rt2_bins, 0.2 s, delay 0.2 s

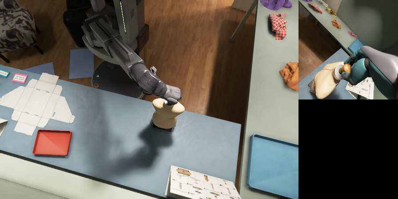R 280 667 1254, -1 -2 -100, -45 89 -1, 23, tips 15 27 122, 24 63 123, 5 66 123, -8 29 64, -17 31 56. Base. Camera 635 755 2178, -29 -18 -94, -52 86 0

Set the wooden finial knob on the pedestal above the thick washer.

0 128 129 127 128 128 128 235 129 133 124 127 125 126 128 126 127 128 128 128 128 128 128 128 128 128
